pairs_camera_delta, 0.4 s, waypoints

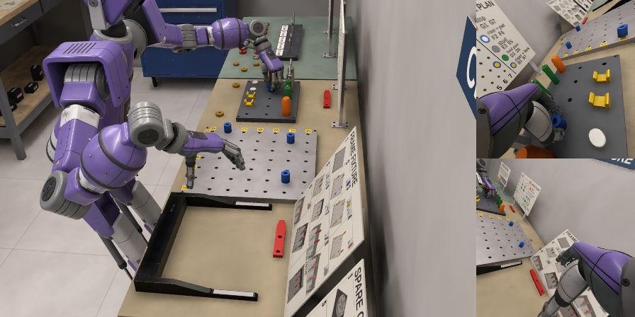R -56 31 1192, 21 77 60, 87 -42 24, 96, tips 15 -12 123, 21 106 124, 4 106 125, -13 107 122. L 130 -283 2048, 6 83 55, -59 -42 69, 19, tips 15 -28 124, 25 -62 126, 6 -62 125, -10 -40 64. Base. Camera 924, -6 -83 -55

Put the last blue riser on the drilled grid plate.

R: position x=+0 y=+0 z=+0 thumb thumb_x=+0 thumb_y=+0 thumb_z=+0 index index_x=+0 index_y=+0 index_z=+0 middle middle_x=+0 middle_y=+0 middle_z=+0 ring ring_x=+0 ring_y=+0 ring_z=+0 | L: position x=-1 y=-17 z=-12 grip=-15 thumb thumb_x=+1 thumb_y=-14 thumb_z=-4 index index_x=-2 index_y=+8 index_z=-3 middle middle_x=+0 middle_y=+6 middle_z=-2 ring ring_x=+0 ring_y=+0 ring_z=-4 | base forward=+0 left=+0 turn_left=+0.0
